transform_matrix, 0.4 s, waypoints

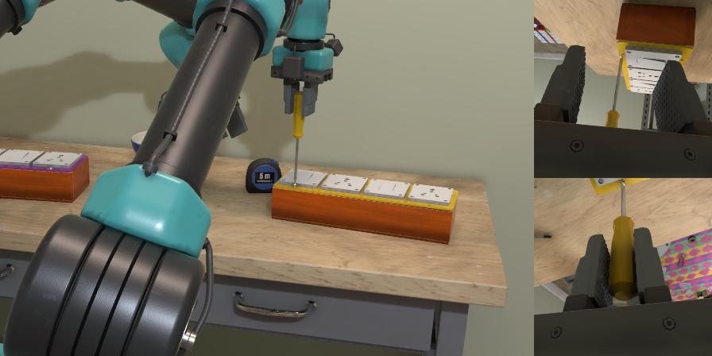R 770 18 214, 0 1 -100, 8 -100 -1, 20. L 761 163 147, -4 -53 -85, 100 -2 -4, 57. Camera -400 -595 506, 82 48 -31, 51 -86 3
right matrix: 0.997 0.080 0.002 0.770 0.080 -0.997 0.010 0.018 0.003 -0.010 -1.000 0.214; gripper: 0.020
left matrix: -0.004 0.999 -0.045 0.761 0.848 -0.021 -0.529 0.163 -0.529 -0.040 -0.848 0.147; gripper: 0.057

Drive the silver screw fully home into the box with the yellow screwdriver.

right matrix: 0.999 0.046 0.001 0.771 0.046 -0.999 -0.006 0.020 0.001 0.006 -1.000 0.211; gripper: 0.000
left matrix: -0.003 0.999 -0.045 0.761 0.849 -0.021 -0.529 0.163 -0.529 -0.040 -0.848 0.147
